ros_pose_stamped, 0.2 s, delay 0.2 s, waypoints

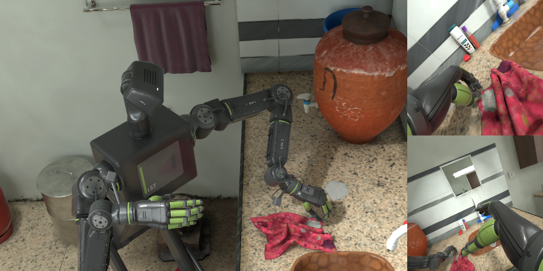R 356 -94 1296, 4 94 -35, 94 9 33, 96, tips 15 -12 123, 21 106 124, 4 106 125, -13 107 122, -28 104 102. L 418 402 887, 26 16 -95, -81 -49 -30, 4, tips 15 -37 124, 24 -56 125, 6 -57 125, -10 -40 66, -21 -39 60. Camera 1301 -689 2413, -63 46 -63, 65 76 -10
right_pose: {position: {x: 0.3565, y: -0.0937, z: 1.2960}, orientation: {x: -0.480, y: -0.665, z: -0.476, w: 0.317}}
right_gripper: {position: 0.0960}
right_thumb: {thumb_x: 0.0149, thumb_y: -0.0120, thumb_z: 0.1231}
right_index: {index_x: 0.0211, index_y: 0.1056, index_z: 0.1242}
right_middle: {middle_x: 0.0039, middle_y: 0.1063, middle_z: 0.1253}
right_ring: {ring_x: -0.0125, ring_y: 0.1067, ring_z: 0.1216}
right_little: {little_x: -0.0281, little_y: 0.1043, little_z: 0.1022}
left_pose: {position: {x: 0.4180, y: 0.4024, z: 0.8866}, orientation: {x: -0.861, y: 0.485, z: -0.076, w: 0.134}}
left_gripper: {position: 0.0043}
left_thumb: {thumb_x: 0.0154, thumb_y: -0.0371, thumb_z: 0.1244}
left_index: {index_x: 0.0238, index_y: -0.0563, index_z: 0.1252}
left_middle: {middle_x: 0.0060, middle_y: -0.0566, middle_z: 0.1250}
left_ring: {ring_x: -0.0100, ring_y: -0.0402, ring_z: 0.0661}
left_little: {little_x: -0.0210, little_y: -0.0391, little_z: 0.0596}

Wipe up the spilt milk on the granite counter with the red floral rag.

right_pose: {position: {x: 0.3569, y: -0.0935, z: 1.2960}, orientation: {x: -0.480, y: -0.665, z: -0.477, w: 0.317}}
left_pose: {position: {x: 0.4170, y: 0.4032, z: 0.8772}, orientation: {x: -0.861, y: 0.484, z: -0.076, w: 0.134}}
left_gripper: {position: 0.0046}
left_thumb: {thumb_x: 0.0155, thumb_y: -0.0369, thumb_z: 0.1245}
left_index: {index_x: 0.0233, index_y: -0.0557, index_z: 0.1253}
left_middle: {middle_x: 0.0059, middle_y: -0.0558, middle_z: 0.1256}
left_ring: {ring_x: -0.0101, ring_y: -0.0404, ring_z: 0.0659}
left_little: {little_x: -0.0215, little_y: -0.0392, little_z: 0.0595}
